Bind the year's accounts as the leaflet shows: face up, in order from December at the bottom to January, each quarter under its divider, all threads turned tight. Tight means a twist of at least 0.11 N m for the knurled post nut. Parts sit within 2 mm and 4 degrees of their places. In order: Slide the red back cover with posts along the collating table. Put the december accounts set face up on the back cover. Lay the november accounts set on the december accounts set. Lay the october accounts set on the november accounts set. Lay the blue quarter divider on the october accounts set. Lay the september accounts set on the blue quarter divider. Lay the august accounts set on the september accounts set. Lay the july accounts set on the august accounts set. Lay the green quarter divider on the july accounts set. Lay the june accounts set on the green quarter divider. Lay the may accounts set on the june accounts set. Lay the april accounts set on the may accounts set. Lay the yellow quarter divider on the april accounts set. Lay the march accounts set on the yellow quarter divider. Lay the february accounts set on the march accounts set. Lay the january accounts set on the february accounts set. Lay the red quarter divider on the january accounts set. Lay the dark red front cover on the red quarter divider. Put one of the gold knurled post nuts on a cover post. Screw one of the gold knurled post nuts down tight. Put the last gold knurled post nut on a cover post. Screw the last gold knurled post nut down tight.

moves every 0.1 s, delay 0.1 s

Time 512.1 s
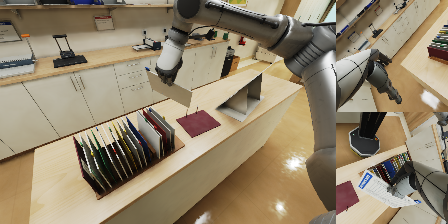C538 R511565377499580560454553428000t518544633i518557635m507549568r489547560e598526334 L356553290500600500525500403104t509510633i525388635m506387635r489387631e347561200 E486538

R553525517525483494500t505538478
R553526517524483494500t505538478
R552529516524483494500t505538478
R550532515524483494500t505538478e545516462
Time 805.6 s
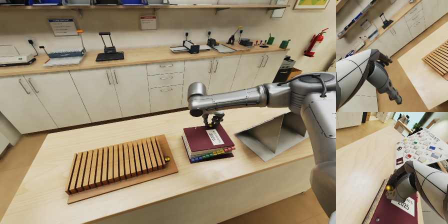C538 R556625386501600500593499536020t515532634i526568635m507568635r489547560e603550333 L358554294500600500521500402104t509510633i525388635m506387635r489387631e346561205 E488538

R501493497499447501500t499497500i500504500m500505500r500499502e533485477
R502497497499441501500t499494500i500506500m500508500r500498506e539488470
R502499498500440501500t499496500r500497507
R502500498500442501500i500503500r500498507
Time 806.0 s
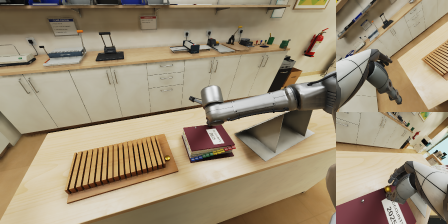C538 R556623386501600499546500589031t515527634i526574635m507575635r489544566e618543322 L358552294500600500522500402104t509510633i525388635m506387635r489387631e346560206 E488538

R502500498500444501500r500499505e531490468
R502500498500447501500
R502500499500449502500r500500502
R502500499499452502500
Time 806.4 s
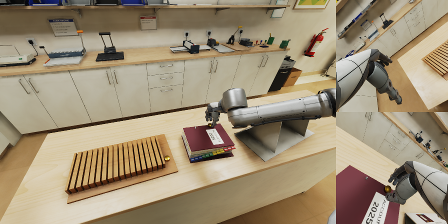C538 R556624386502600499471501596033t515526634i526575635m507575635r489543571e629540311 L358553295500600500521500402104t509510633i525388635m506387635r489387631e346561206 E488538

R502499500500457502500e499480496
R501499500500465502500
R501498500500471502500e484472510
R501498501500474501500e484481512
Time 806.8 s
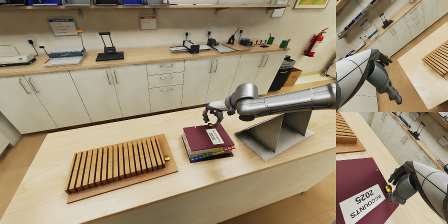C538 R556624386501600500426501568033t515526634i526575635m507575635r489543571e626531311 L358553295500600500521500402104t509510633i525388635m506387635r489387631e346561206 E488538

R502498502500473500500e492503510
R500499499499471500500e500525508
R500499498499468500500
R501499499499461500500
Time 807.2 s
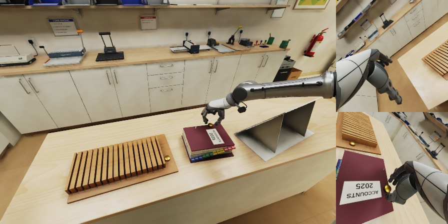C538 R557624386501600501405501533033t515526634i526575635m507575635r489543571e625536314 L358553295500600500521500402104t509510633i525388635m506387635r489387631e346561205 E488538

R500499499499453500500
R498499499498448501500
R499499500498444500500e460523536
R499499500499442499500
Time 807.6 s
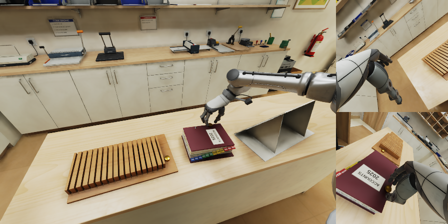C538 R556623386499600501412500452033t515526634i526575635m507576635r489543571e615546325 L358553295500600500521500402104t509510633i525388635m506387635r489387631e346560205 E488538

R499500500499441499500
R500503499499441499500e448511532
R500506499499442498500
R500507499499452497500e460506519
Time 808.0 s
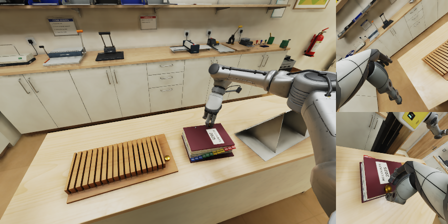C538 R556624386498600501467500405033t515526634i526575635m507576635r489543571e597551336 L358553294500600500522500402104t509510633i525388635m506387635r489387631e346560205 E488538

R500508499499465498500e473507513
R501505499500481498500
R502502498500493498500
hold
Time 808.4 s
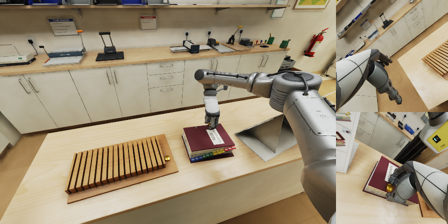C538 R556627386500600500500500400033t515526634i526575635m507576635r489543571e591552339 L358553294500600500521500402104t509510633i525388635m506387635r489387631e346561205 E488538

hold
R501500500500500500500t500501500i500499500m500499500
Rt501504500i500496500m500495500
Rt501508500i500493500m500492500
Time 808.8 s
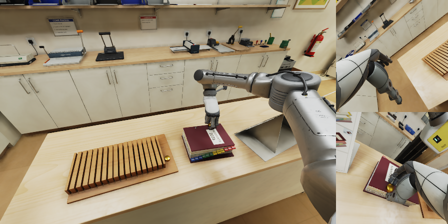C538 R556627386500600500500500400030t515528634i526573635m507574635r489543571e591553339 L358553294500600500521500402104t509510633i525388635m506387635r489387631e346561205 E488538

Rt501504500i500496500m500497500
R501499498t500506499i499498499m500498499r500500499
Rt501512497i499495499m500495498r500500497
Rt502520493i499491497m499491496
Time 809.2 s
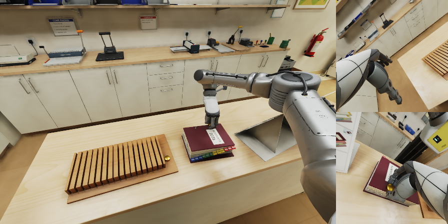C538 R556627386500600500500500400019t516534634i525568635m507568634r489544569e591552339 L358553294500600500521500402104t509510633i525388635m506387635r489387631e346561205 E488538

Rt502520493r500500497
R501499499500502500500t502520493i498490497m500491497r500500497
R501499498500512500500t501520493r500500497
R501499498500525500500t501519493r500500497
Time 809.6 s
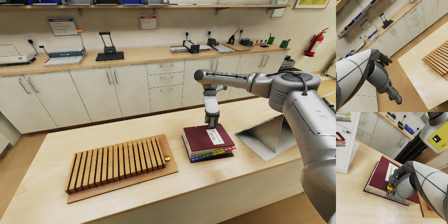C538 R556627386500600500489500401017t516534633i525568635m507567634r489544566e592553339 L358553294500600500521500402104t509510633i525388635m506387635r489387631e346561205 E488538

R502499498501539500500t501520493r500501497e519498492 Le500499501
R502499499501549500500t501520493r500501497
R501499499500554501500t501520493r500501497e536492481 Le499498501
R502499499500555501500t501520493r500501498
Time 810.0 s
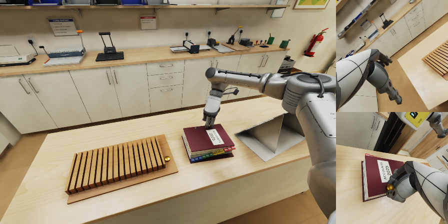C538 R556627386501600500428501431017t516534633i525568635m507567634r489545562e603551333 L358553294500600500521500402104t509510633i525388635m506387635r489387631e346561205 E488538

R501499499501554501500t501520493
R501499499501553501500t501520493i499490497r500502499e538484471
R501499499501551502500t501520493
R500499499501548502500t501520493
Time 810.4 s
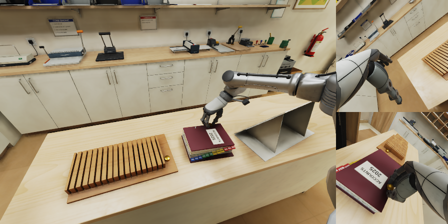C538 R556627387501600499400501498017t516534633i526568635m507567634r489547560e618544322 L358553295500600500521500402104t509510633i525388635m506387635r489387631e346561206 E488538

R500499499501545501500t501520493m499493497e518476479
R501499499501542500500t501520493
R500499500502534501500t501520493
R500499500502528501500t501520493
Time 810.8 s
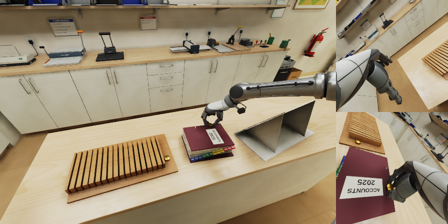C538 R556627387501600500414501550016t516534633i526567635m506566634r489547560e624534315 L358553295500600500521500402104t509510633i525388635m506387635r489387631e346561206 E488538

R500499499501525501500t501520493
R499499499500526501500t501520493e510510492
R499499499500528501500t501520493
R500499499501532500500t501520493
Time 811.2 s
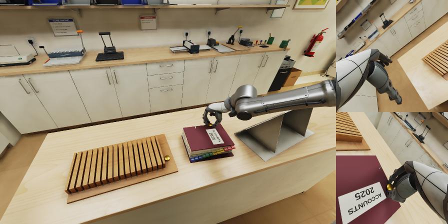C538 R556627386500600498435501576017t516534633i526567635m506566634r489547560e627535312 L358553295500600500521500402104t509510633i525388635m506387635r489387631e346561206 E488538

R500499500502535500500t501520493
R500499500502538500500t501520493
R500499500501541500500t501520493
R499499501500544500500t501520493e485511519
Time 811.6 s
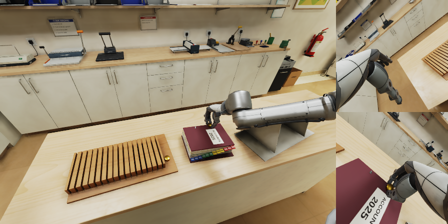C538 R556627386500600500482500598017t516534633i526567635m506566634r489547560e628544312 L358553295500600500521500402104t509510633i525388635m506387635r489387631e346561206 E488538

R500499501500547500500t501520493
R500498501500550499500t500520493
R500499501500552499500t500521493e465510533
R500499501500554498500t500521493
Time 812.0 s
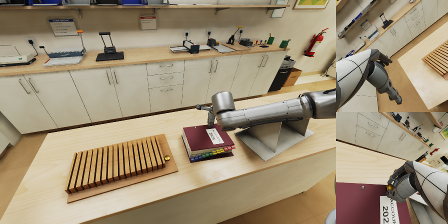C538 R556627386498600500550501587017t516534634i526567635m506566634r489547560e619548323 L358553295500600500522500402104t509510633i525388635m506387635r489387631e346561206 E488538

R501498501500555498500t500521493e457503533
R501499500499548498500t500521493
R501498500499537498500t500521493
R502499499499523498500t500521493i498492497
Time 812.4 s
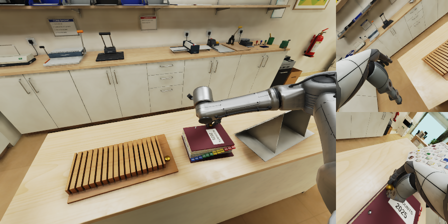C538 R556627386499600501594500533017t516534634i526566634m506568635r489547560e605550332 L358554294500600500521500402104t509510633i525388635m506387635r489387631e346561205 E488538

Rt499515496i499496499m500493498
Rt499515496
R502499497499500500500t500517494i499495498m500492497
R502499498t500520493i498493498m500491496
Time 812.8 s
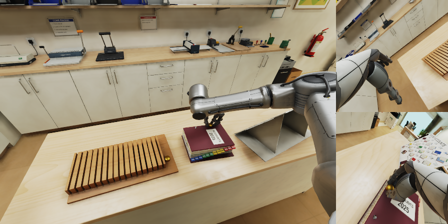C538 R556627386500600500595500530017t516534634i526566635m506568635r489547560e603550333 L358553294500600500521500402104t509510633i525388635m506387635r489387631e346561205 E488538

Rt500518494i498493498m500492497
Rt500507498i499497499m500497499
Rt500499500i501500500m499500500
R502498498500494500500i500501500m500501500
R501498498500485500500t500499500i500501500
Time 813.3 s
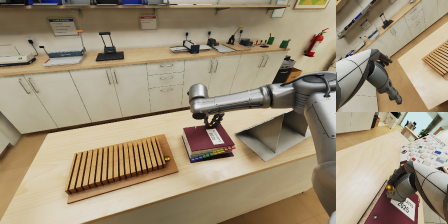C538 R556627386500600500595500531020t516532634i526567635m506569635r489547560e604550333 L358553294500600500521500402104t509510633i525388635m506387635r489387631e346561205 E488538

R500499498500473500500i500501500m500501500
R501500498500464500500t500498500i500502500m500503500e520494486
R501501498500466500500t499495500i500506500m500505500r500499502
R501502498500473501500t499495500i499506500r500498506
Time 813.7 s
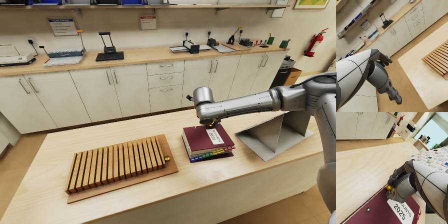C538 R556627386501600500576499565024t515531634i526570635m506572635r489547560e611548328 L358553294500600500521500402104t509510633i525388635m506387635r489387631e346561206 E488538

R501501499500484501500r500497507
R502501499500493501500r500498507
R501500499r500499505
hold
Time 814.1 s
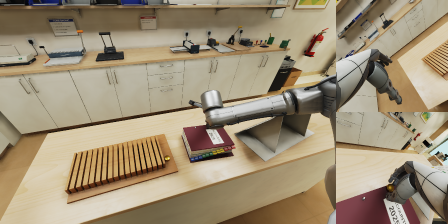C538 R556627386500600500561500579032t515527634i525575635m506575635r489544569e615547326 L358553295500600500521500402104t509510633i525388635m506387635r489387631e346561206 E488538

Rm500499500
Rt501504500i500497500m500496500r500500501
Rt501507500i500493500m500492500
Rt501509500i500490500m500495500
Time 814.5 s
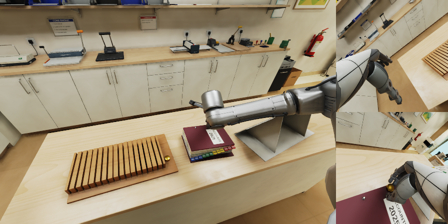C538 R556627386500600500561500579025t515530634i525572635m506571635r489543571e615547325 L358553295500600500521500402104t509510633i525388635m506387635r489387631e346561206 E488538

Rt500503500i500496500m500495500
Rt500498500i500499500m500499500
Rt500507498i499496499m500496498r500500499
Rt501517495i499491498m500492497r500500497
Rt502519494i499490497m500491496
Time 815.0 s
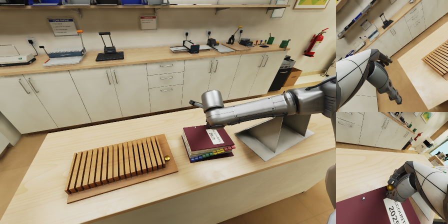C538 R556627386500600500561500579017t516534634i526568636m506567635r489544569e615547325 L358553294500600500521500402104t509510633i525388635m506387635r489387631e346561206 E488538

R500500499500505500500t501515495i499492497m500492497r500500497
R500500499500510500500t501516496i498490497m500491497r500500497
R500500500500513500500t501517495m500490496r500500497
R500500500500514500500t501519494i498489497m499489496r500500497e488501509
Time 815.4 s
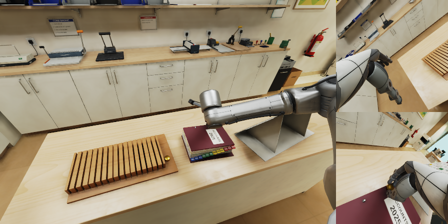C538 R555627386500600500570500572017t516534634i526568635m507567635r489544566e613548327 L358553295500600500521500402104t509510633i525388635m506387635r489387631e346561206 E488538

R500500499500515500500t502522492i498488496m499488495r500501497
R500500499500515500500t502524492i498488496m499488495r500501497
R501500500500515500500t502523492r500501497
R500500500500515499500t502523492
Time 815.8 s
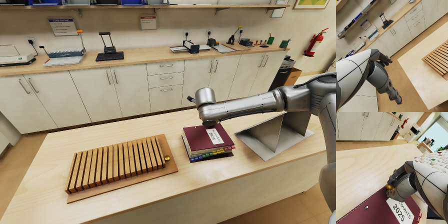C538 R556627386499600500583501556016t516534634i527567635m506567635r489545562e609549330 L358553295500600500521500402104t509510633i525388635m506387635r489387631e346561206 E488538

R500500500500515499500t502523492r500501498
R501500500500515500500t502523492
R501500499500515500500t502523492r500502499
R501500499500515500500t502523492e488501507
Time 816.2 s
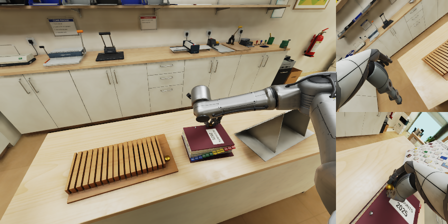C538 R556627386500600500593500536016t516535634i527566635m506568635r489547560e605550332 L358553294500600500521500402104t509510633i525388635m506387635r489387631e346561206 E488538

R501500498500510500500t502523492
R501500498t502522492i497490496
Rt502522492i497491497m500486494
Rt502522492
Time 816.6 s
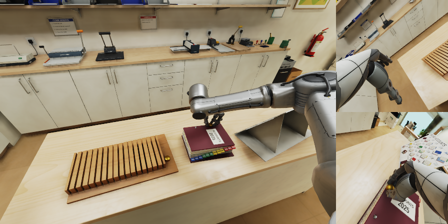C538 R555627386500600500595500530016t516535634i526566635m507568635r489547560e603550333 L358553294500600500521500402104t509510633i525388635m506387635r489387631e346561205 E488538

Rt501519493i498492497m500488495
Rt500508498i499496499m500495498
R501499498t500499500i501500500m499500500
R501498498500494500500i500501500m499500500
R501498499500485500500m499500500
R502498499500473500500t500499500i499501500m500501500
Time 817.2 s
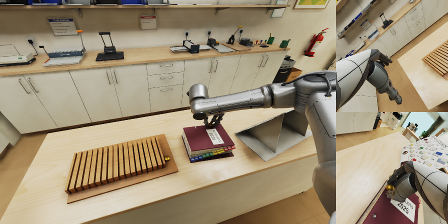C538 R555627386500600500592500539020t516533634i526568635m506570636r489547560e605549332 L358553294500600500521500402104t509510633i525388635m506387635r489387631e346561205 E488538

R502499499500464500500t500498500i500502500m500502500
R502500498500466500500t499494500i500506500m501506500r500499502e524493484
R502501498500473501500i500506500m501505500r500497506
R501501499500484501500r500497507
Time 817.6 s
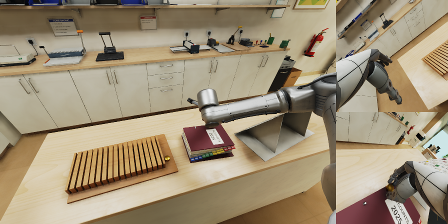C538 R555628386501600499566500575031t515527634i526573635m507575636r489545563e613548327 L358553294500600500521500402104t509510633i525388635m506387635r489387631e346561206 E488538

Rr500498507
R500500500r500499505
Rm500501500
Rt500501500i500498500m500499500r500500502
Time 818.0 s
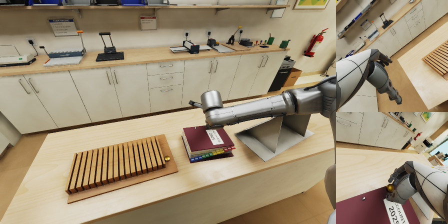C538 R556628386500600499562500579032t515526634i526575635m507575635r489543570e614548326 L358554295500600500521500402104t509510633i525388635m506387635r489387631e346561206 E488538

R501500499501499500500t501504500i500495500m500495500
Rt501508500i500495500m500492500
Rt501509500i500494500m500495500
Rt501504500i500494500m500499500
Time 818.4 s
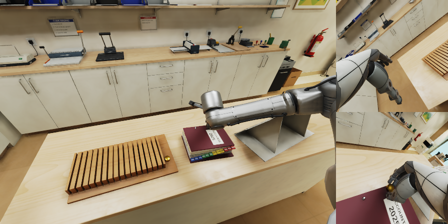C538 R556628386500600500561500579021t515532634i526569636m507570636r489543571e615548326 L358554295500600500521500402104t509510633i525388635m506387635r489387631e346561206 E488538

Rt500499500i500498500m500498500
Rt501508498i499497499m500494498r500500499
Rt502518494i498493497m500490496r500500497
R501500499500501500500t503526491i498489496m499487494
R501500499500505500500t502524491r500500497
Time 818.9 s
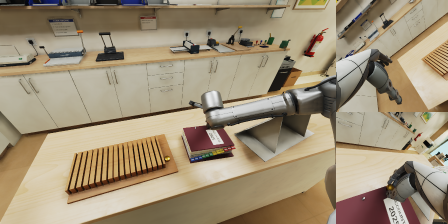C538 R556628386500600500561500579017t516534634i526567635m507568635r489543569e615548326 L358554295500600500521500402104t509510633i525388635m506387635r489387631e346561206 E488538

R501500500500510500500t502524492i498489496m499487495r500500497
R501500500500513500500t502523492r500500497
R501500500500514500500t502523492r500500497
R501500499500514500500t502524491r500501497
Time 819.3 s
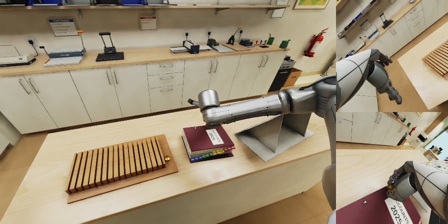C538 R556628386500600500575500566016t516535634i526566635m506568635r489543564e612549328 L358554295500600500521500402104t509510633i525388635m506387635r489387631e346561206 E488538

R501500499500515500500t502523492r500501497
R501500499500515500500t502523492e486500509
R501500499500515500500t502524491r500501498
R502500498500515500500t501524491
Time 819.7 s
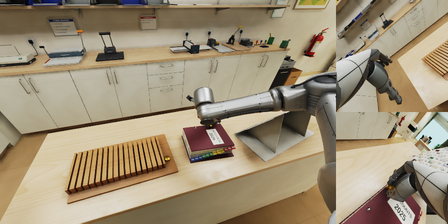C538 R555627386500600500587500549015t516535634i526564634m506569635r489545561e608548331 L358553294500600500521500402104t509510633i525388635m506387635r489387631e346561205 E488538

R502500498500515500500t501524491r500501499
R502500497500515499500t501523492m500485494r499502499
R501500497500514500500t501523492i498492498
R501500498500510500500t501522492m500485494
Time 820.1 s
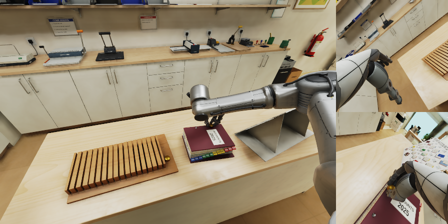C538 R556627386500600500595500531014t516536633i526563635m507570636r489547560e604550333 L358553294500600500521500402104t509510633i525388635m506387635r489387631e346561205 E488538

Rt501522492
Rt500521492i498494497m499485494
Rt500520493i499494498
Rt500517494i499496498m500488495
Rt500507498i500498499m500495498
Rt500499500i500501500m500500501
Rm500500501
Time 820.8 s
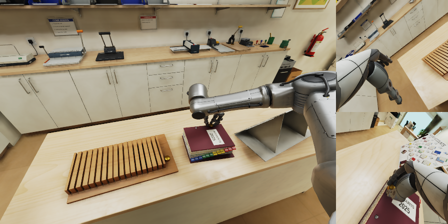C538 R556627386500600500596500529017t516535634i526564635m507571636r488547560e603550334 L358553294500600500521500402104t509510633i525388635m506387635r489387631e346561205 E488538

Rt500499500i499500500m500501500
Ri499500500
Rt500498500i499502500m500502500
Rt499494500i500508500m500506500r500499502
Rt498489500i500513500m500510500r501497506
Rt498489500i500511500m500510500r501497507
